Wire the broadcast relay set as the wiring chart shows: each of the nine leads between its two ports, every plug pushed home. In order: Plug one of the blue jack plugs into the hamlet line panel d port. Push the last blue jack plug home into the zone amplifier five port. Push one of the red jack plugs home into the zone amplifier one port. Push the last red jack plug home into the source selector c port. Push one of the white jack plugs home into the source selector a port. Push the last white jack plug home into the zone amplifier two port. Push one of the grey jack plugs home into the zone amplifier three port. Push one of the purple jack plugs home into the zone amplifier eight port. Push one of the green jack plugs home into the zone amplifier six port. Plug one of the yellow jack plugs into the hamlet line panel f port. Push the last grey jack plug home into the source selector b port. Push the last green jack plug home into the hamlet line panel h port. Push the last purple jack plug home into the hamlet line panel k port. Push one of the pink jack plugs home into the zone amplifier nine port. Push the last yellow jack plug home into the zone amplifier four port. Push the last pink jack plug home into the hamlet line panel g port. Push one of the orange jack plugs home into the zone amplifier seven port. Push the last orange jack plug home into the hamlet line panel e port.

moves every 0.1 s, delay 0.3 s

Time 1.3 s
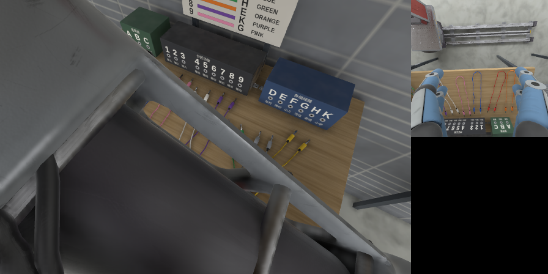C562 R386576307500600500414500550126t518426647i518574647m482574647r482426647e471507265 E531563

hold
B500502500
B500509500
B500518500
B499527500
B499535500
B500543500
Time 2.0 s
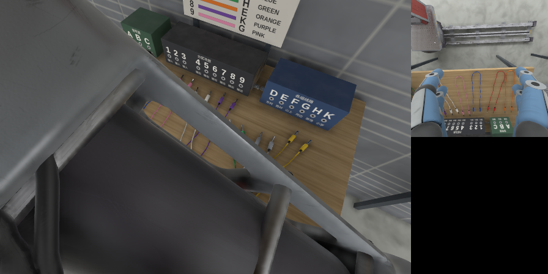C562 R386576307500600500414500550126t518426647i518574647m482574647r482426647e472507264 E531563

B499550499
B499556499
B499561500
B499565500
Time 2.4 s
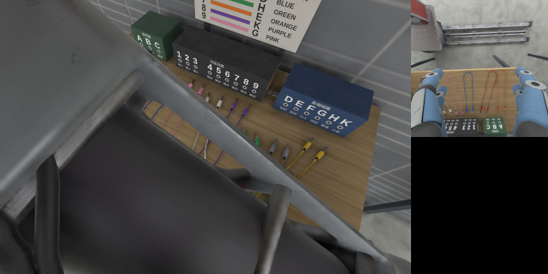C562 R386576307500600500414500550126t518426647i518574647m482574647r482426647e474507264 E531563

B499568500
B498570499
B498571500
B499571500
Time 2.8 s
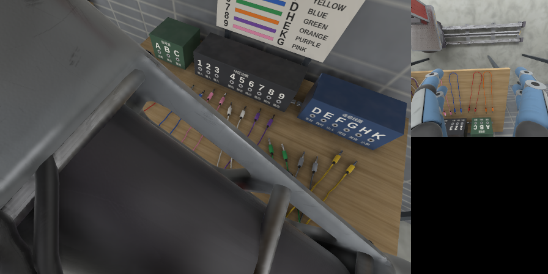C562 R386576307500600500414500550126t518426647i518574647m482574647r482426647e474507263 E531563

B499570500
B499567499
B499563499
B499559500
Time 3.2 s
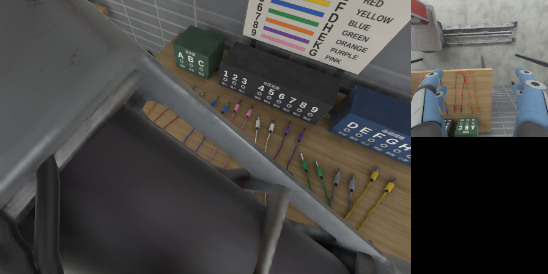C562 R386576307500600500414500550126t518426647i518574647m482574647r482426647e475507263 E531563

B499554500
B499547500
B499539500
B499531500
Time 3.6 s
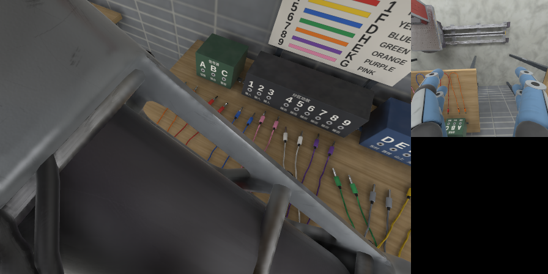C562 R386576307500600500414500550126t518426647i518574647m482574647r482426647e474507263 E531563

B499523500
B500515500
hold
hold
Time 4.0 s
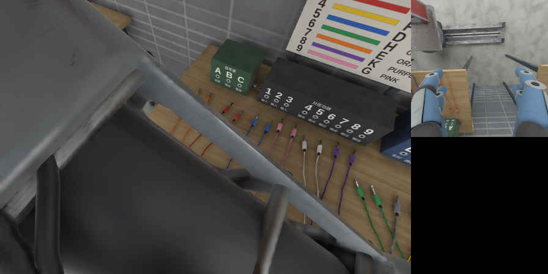C562 R386576307500600500414500550126t518426647i518574647m482574647r482426647e472507264 E531563

hold
hold
hold
E498499
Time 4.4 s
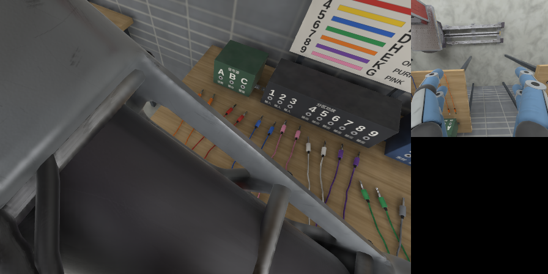C562 R386576307500600500414500550126t518426647i518574647m482574647r482426647e471507265 E531563

E482493
E452481
E417468
E391458
E380454
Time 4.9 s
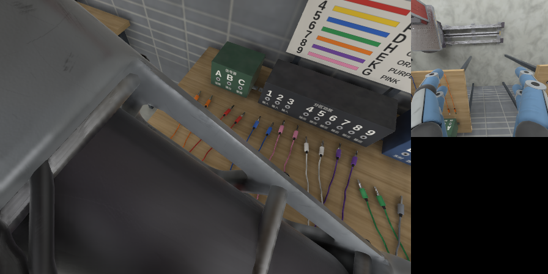C562 R384576302500600500412500547126t518426647i518574647m482574647r482426647e470507264 E529562

E389457
E415467
hold
hold
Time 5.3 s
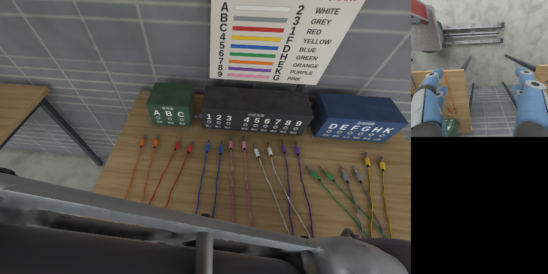C552 R366579244500600500400500505126t518426647i518574647m482574647r482426647e461510246 E503552

hold
hold
hold
hold
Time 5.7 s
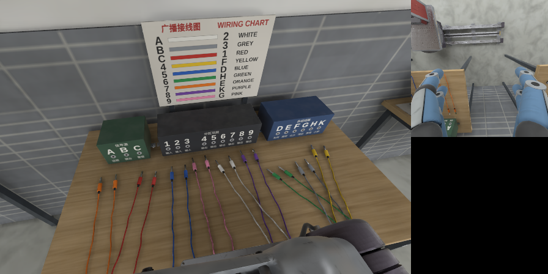C547 R367581212500600500402500483126t518426647i518574647m482574647r482426647e459512236 E490547

hold
R500504512t500503500i500498500m500498500r500502500
R499509526t500506500i500494500m500494500r500506500
R498513540t500509500i500491500m500491500r500509500
R499516547t500510500i500489500m500489500r500511500
R500517552t500509500i500489500m500489500r500511500
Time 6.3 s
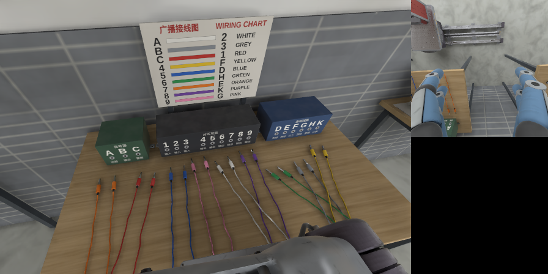C547 R367581213500600500402500482126t518427647i518573647m482573647r482427647e459511236 E490547

R501517552499500500500t500507500i500489500m500489500r500511500
R503517553t500505500i500489500m500489500r500511500
R505517553500501500500t500505500i500489500m500489500r500511500
R508517552t500506500i500489500m500489500r500511500
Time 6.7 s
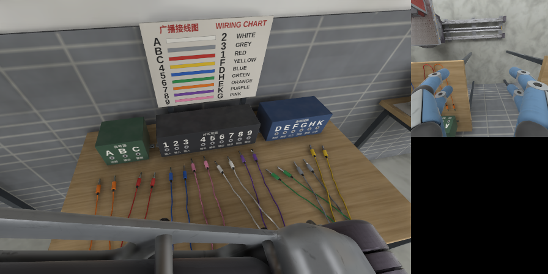C547 R367588233500600500402500482107t518439647i518561647m482561647r482439647e459508246 E490547

R511517551t500508500i500489500m500489500r500511500
R514516551500500500500t500508500i500489500m500489500r500511500
R516516550t500509500i500489500m500489500r500511500
R519516550t500509500i500488500m500488500r500512500
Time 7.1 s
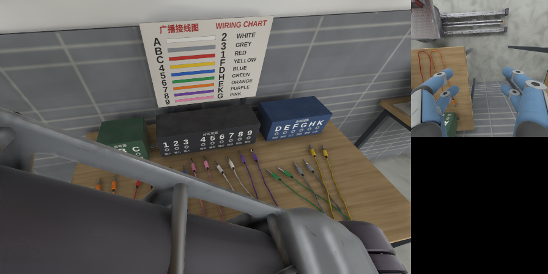C547 R369595255500600499401500483087t518445647i518548647m482548647r482452647e460507257 E490547

R522515548500500500500t500509500i500488500m500488500r500512500
R524515547t500509500i500488500m500488500r500511500
R526515546500501500500t500509500i500494500m500494500r500506500
R528515545t500510500i500495500m500495500r500505500
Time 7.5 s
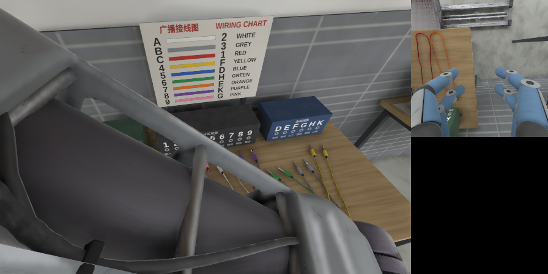C547 R376602277500600498401500483064t518456647i518535647m482536647r482465647e463504267 E490547

R531515544t500511500
R533515542499500499500t500504499i500493498m500493498r500507498
R535514540t500512497i500482494m500482494r500518494
R537514538t500503500i500501500m500501500r500499500
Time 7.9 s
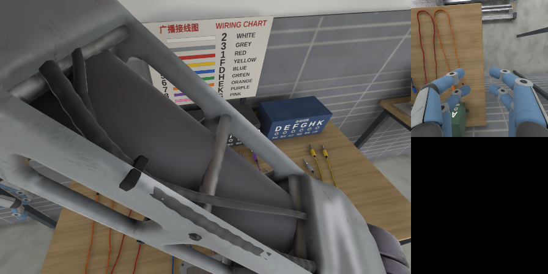C547 R387609297500600498401500484042t518467647i518525647m482525647r482474647e468501277 E490547

R539513536
R541513535r500490503
R543513533500501500500
R545513530
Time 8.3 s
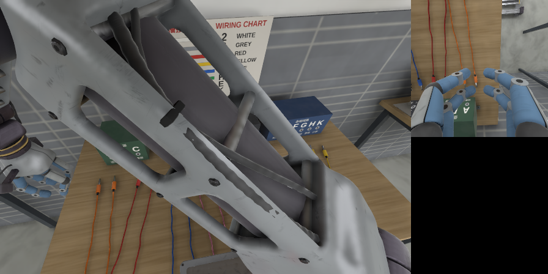C547 R402615314500600497401500484020t518478645i518514644m482514644r482486644e473498286 E490547

R546512527
R547511524
R549511522499500499500
R551511519
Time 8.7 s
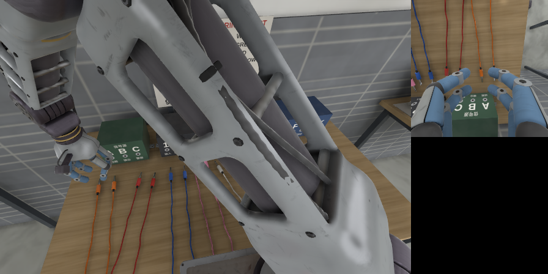C547 R420621328500600496401500485032t518476647i518524647m482524647r482476647e481495294 E490547

R552510517
R553509513
R553508510
R554507507500501500500
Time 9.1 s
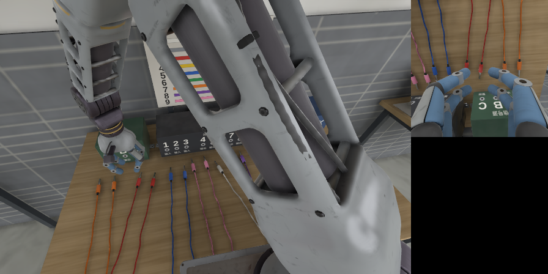C547 R441625338500600495401500485032t518476647i518524647m482524647r482476647e490492301 E490547

R553509505
R544515503
R532521502500500499500
R518525501
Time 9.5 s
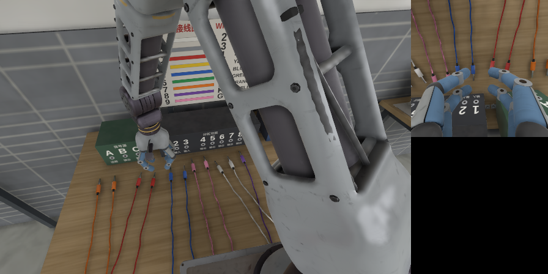C547 R464629342500600495401499485032t518476647i518524647m482524647r482476647e500488305 E490547

R507523500
R502514500
R501504500
R500500500
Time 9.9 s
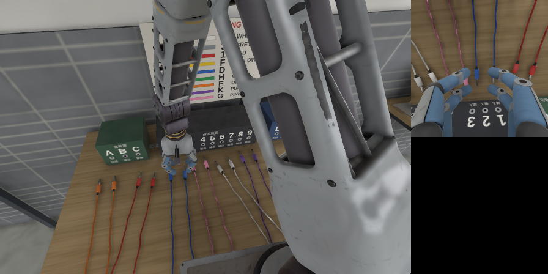C547 R478637344500600495401499485032t518476647i518524647m482524647r482476647e504490311 E490547

hold
R499502500t500502500i500498500m500498500r500502500
R500509500
R501518500499500500500t500509497i500488496m500488496r500512496
R502524500t500502500i500499500m500499500r500501500
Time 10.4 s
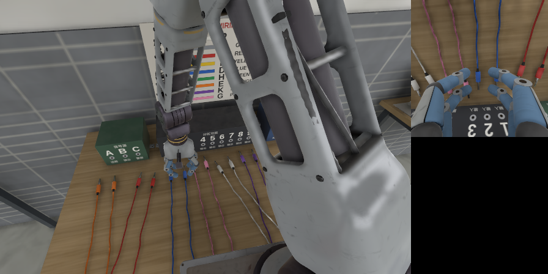C547 R479640343501600495401500485032t518476647i518524647m482524647r482476647e503492313 E490547

R502526501t500502500i500498500m500498500r500502500
R502524501t500509497i500488496m500488496r500512496
R502521500t500500501i500500501m500500501r500500501
R501515500r500498501
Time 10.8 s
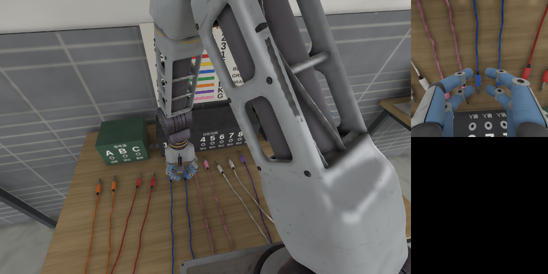C547 R479647343501600494401500485019t518482645i518517645m482517645r482483645e500497317 E490547

R500511500
R500506500t500498500m500505501
Rm500506502r500495502
Rt500499500r500494503
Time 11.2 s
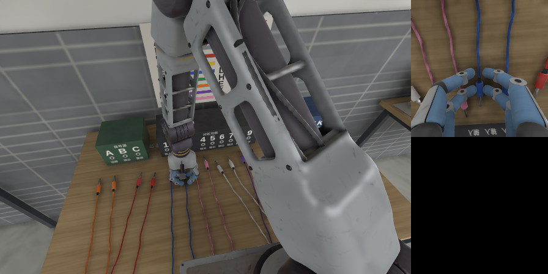C547 R480656344501600494401500485016t518483646i518515646m482515645r482485645e497503323 E490547

Ri500501500m500507503r500493503
Rm500508503r500492503
R500504499
Rt500501500i500499500m500505503r500495503
Rt500505500i500496500m500500502r500500502
Rm500499502r500501502
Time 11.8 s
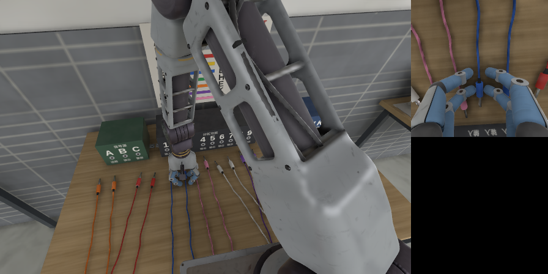C547 R480656344501600495401500485021t518481646i518518646m482515645r482485645e497503323 E490547

R500504499t500505500i500496500m500498501r500502501
Rt500505500i500496500m500497501r500503501
Rt500505500i500496500m500497501
Rt500505500i500496500m500496501
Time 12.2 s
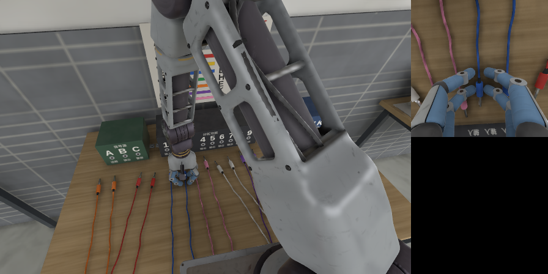C547 R480656344500600495401500485014t518486646i518515646m482515646r482485646e497503323 E490547

Rt500505500i500496500r500504500
Rt500505500i500496500m500495500
Rt500505500i500495500m500499500r500500501
Rt500505500i500495500r500499500
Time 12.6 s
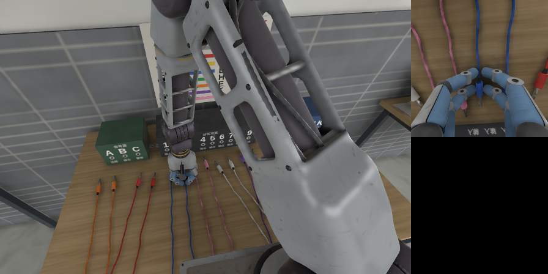C547 R480656344500600495401500485004t518491646i518511646m482514647r482486646e497503322 E490547

Rt500505500i500495500
Rt500505499i500494499m500500501
Rt500503499i500493499m500501501
Ri500492499
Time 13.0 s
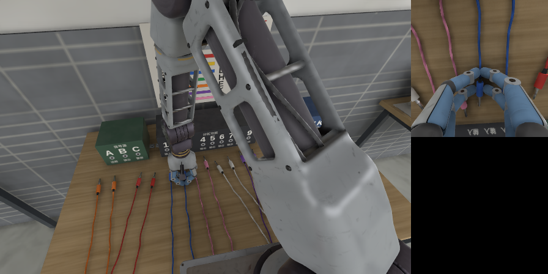C547 R480656344500600495401500485000t518495647i518509647m482514646r482486646e497503322 E490547

Rt500514493i500481490m500485494r500515494
Rt500526484i500466477m500469482r500531483
Rt500534476i500456464m500458471r500541472
Rm500460472
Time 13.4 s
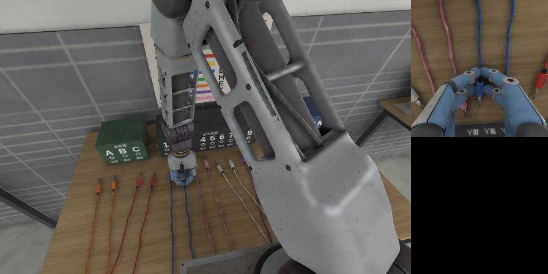C547 R480656344500600495401499485000t518495648i518508648m482513646r482486646e497503323 E490547

Ri500457466r500539474
Rm500461473
hold
hold
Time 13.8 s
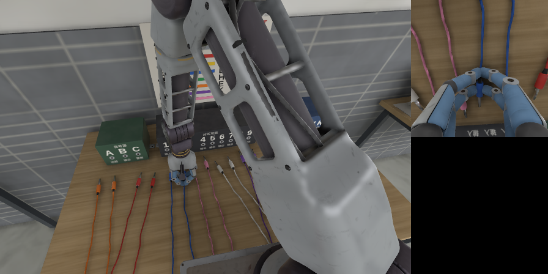C547 R480656344500600494401499485000t518498647i518506647m482511645r482489645e497503323 E490547

R503491499
R505476500
R508459502
R513453504
R528462508
R542478512500499499500
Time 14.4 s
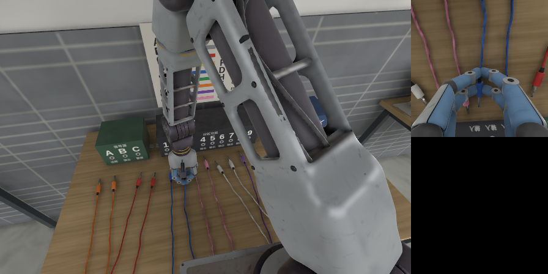C547 R481651343501600494401500485000t518498647i518507647m482511645r482489645e499500320 E490547

R551491514
R554497515
R555501515
R554501515500499500500
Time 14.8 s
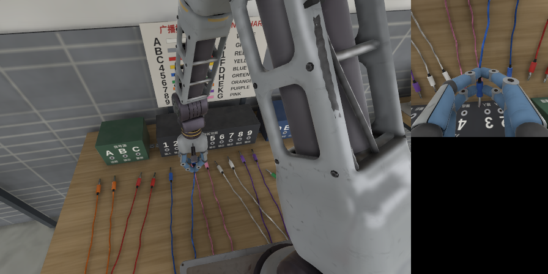C547 R492636347501600494401500485000t518498647i518507647m482511645r482489645e512488314 E490547

R554500515
R555500515
R555500515
R554500515501499499500
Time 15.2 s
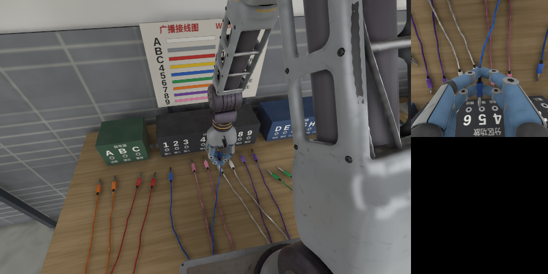C547 R515636353500600494401499484000t518498647i518507647m482511645r482489645e526487318 E490547

R554500515
R554500515
R554500515
R554500515500499499500
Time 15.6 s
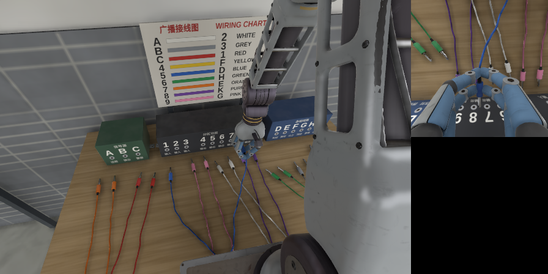C547 R538635360500600495401499483000t518498647i518507647m482511645r482489645e541488321 E490547

R553503515
R549506515
R538513515
R526520514
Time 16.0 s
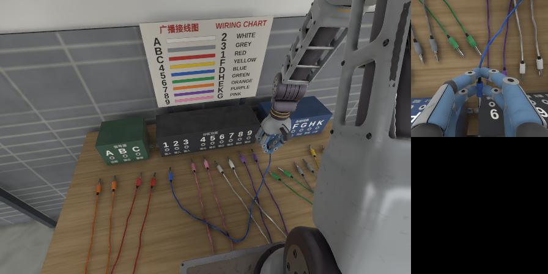C547 R562635366500600495402499482000t518498647i518507647m482511645r482489645e554490323 E490547

R515523512
R508521510
R503513506
R501505502
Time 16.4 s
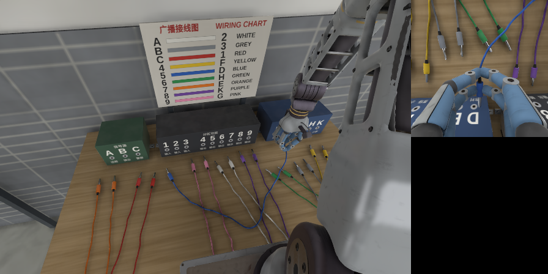C547 R578641372500600495402499482000t518498647i518507647m482511645r482489645e565497328 E490547

hold
hold
hold
R501501503504498501500
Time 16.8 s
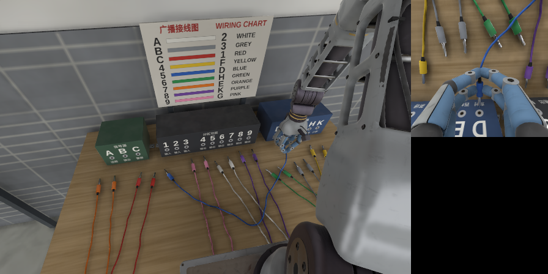C547 R581647375501600495402500482000t518498647i518507647m482511645r482489645e567502333 E490547

R501503506507497501500
R501503505505498501500
R499502504
R499500504501500500500
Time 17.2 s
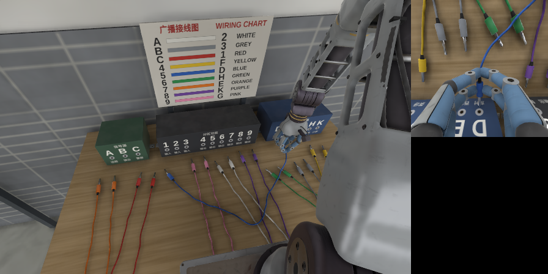C547 R581647376500600499402500480000t518498647i518507647m482511645r482489645e567502332 E490547

R498500505
R499500506
R499500507
R499499506
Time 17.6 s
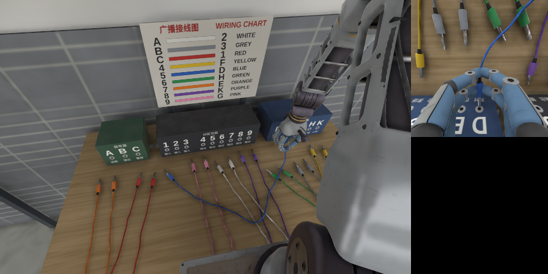C547 R581648378500600502402500479000t518498647i518507647m482511645r482489645e567502333 E490547

R499498504
R500498503
R500498503
R499498506
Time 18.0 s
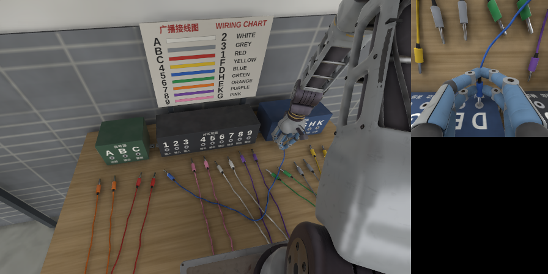C547 R580648381500600502402500479000t518498647i518507647m482511645r482489645e567503333 E490547

R498498510
R498499514
R497499518
R497500519
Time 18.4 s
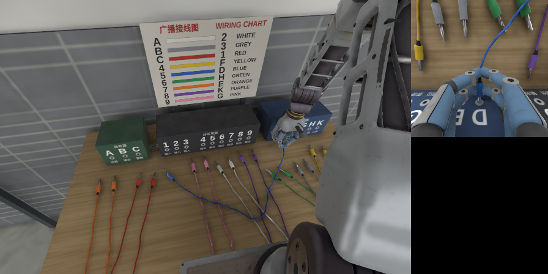C547 R580647382500600501402500479000t518498647i518507647m482511645r482489645e566503334 E490547

R498500518502500500500
R499500516m500463474
Rt499529480i500458468m500466477r500536477
R500503502t499530478i500457466m500464475r500536475
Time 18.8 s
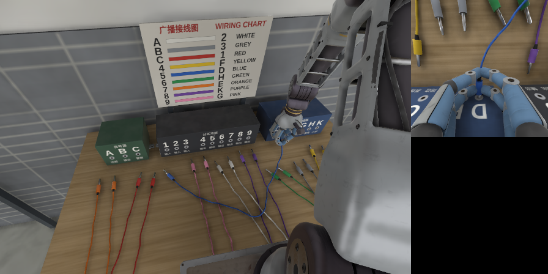C547 R579647386500600500402500479000t519498646i518507647m482509644r482488645e566505336 E490547

R500504497i500456466r500537475
R500504497
R500504497
hold
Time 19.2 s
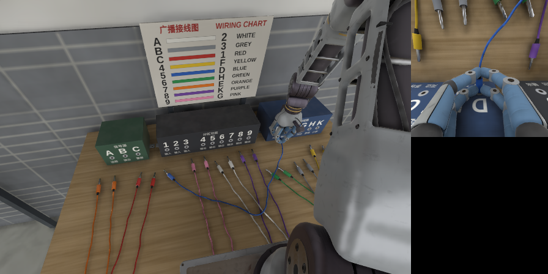C547 R579646388500600501402500479000t520498646i518507647m482509644r482490644e565505336 E490547

hold
R500500500500500500500
hold
Rr500537474
Rm500463474
R500500500
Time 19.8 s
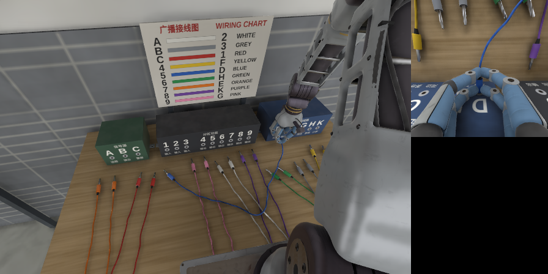C547 R579646387500600502402500479000t519498646i518507647m482509644r482490645e565504335 E490547

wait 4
Rt499527481i500460470m500466477r500533478
Rt499511492i500478486m500481490r500519490
Rt499491499i500501497m500501500r500499500
Rt499484500i500511499m500509502r500491502
Rt500484501i500511501m500511502r500490502
Rt500490501m500511502r500490502
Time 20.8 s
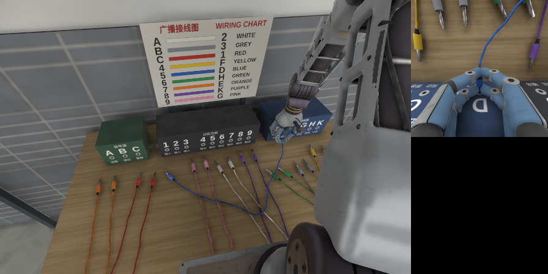C547 R579646387500600502402500479000t519497646i518507647m482509645r482491645e565504335 E490547

Rt500497501m500505501r500496501
Ri500502500m500501500r500499500
R501503496501501500500t500501500m500498500r500501500
R502508489504502501500
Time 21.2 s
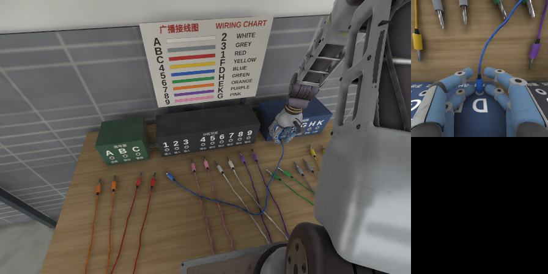C547 R579646387500600502402500479020t519481646i518517647m482519646r482481646e565504335 E490547

R502508488505501502500
R501504493
hold
hold
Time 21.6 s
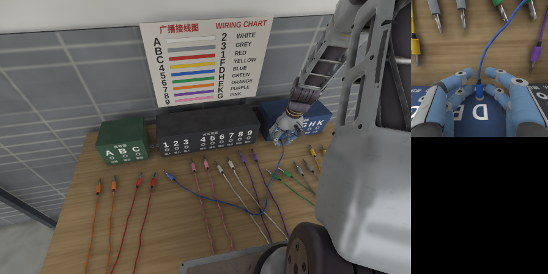C547 R580648385499600506402500481020t518482647i518518646m482518647r482481647e566504334 E490547

hold
R500499503501501500500
R499498505502501500500t500501500i500499500m500498500r500502500
R499498504t500505500i500495500m500495500r500505500
hold
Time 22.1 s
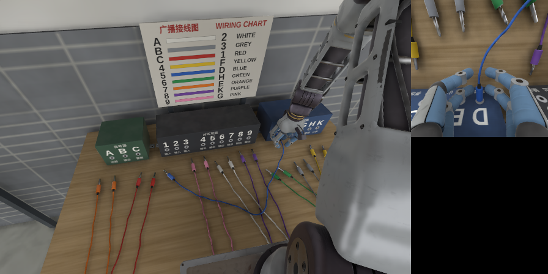C547 R580648384498600507402499481020t518482646i518518646m482518647r482482647e567504334 E490547

Rt500505500i500495500m500495500r500505500
Rt500505500i500495500m500495500r500505500
Rt500505500i500495500m500499500r500501500
Rt500505500i500495500
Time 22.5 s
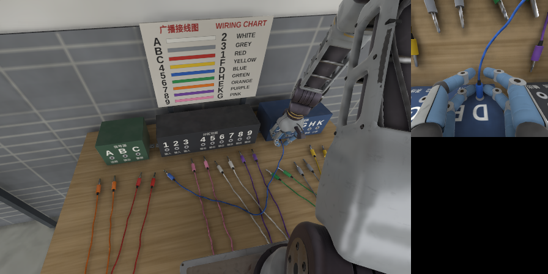C547 R579648385498600509402500482012t518486646i518514647m482514647r482485647e567503334 E490547

Rt500505500i500495500m500500499r500500499
Rt500505500i500495500
Rt500506500i500494500
Rt500502499i500493499
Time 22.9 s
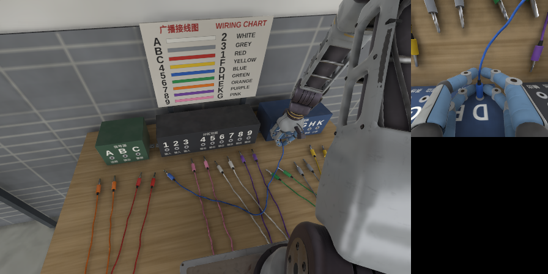C547 R579648385498600509402500482002t518491647i518510647m482514647r482486647e567503334 E490547

Rt500509496i500488495m500491497r500509497
Rt500521488i500471483m500473487r500527487
Rt500532479i500459469m500460474r500540474
Rt500535476i500455464m500458470r500542470
Rt500534477i500456465
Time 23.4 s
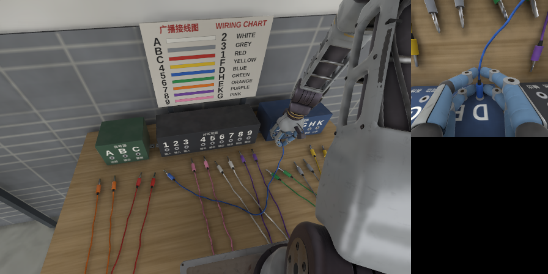C547 R579648385498600509402500482001t518491648i518509648m482514647r482486646e567503334 E490547

Rr500541471
Ri500457466
hold
hold
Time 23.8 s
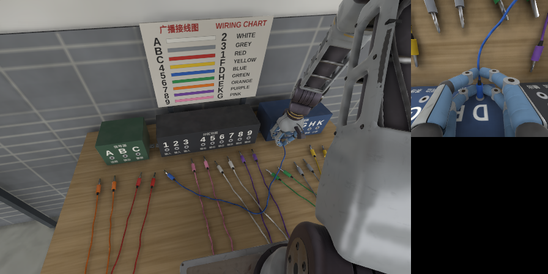C547 R579648385498600509402500482000t518493647i518507647m482512646r482489646e567503334 E490547

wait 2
R499499500
hold
R499499501
R499499503
R499499507
R498498511
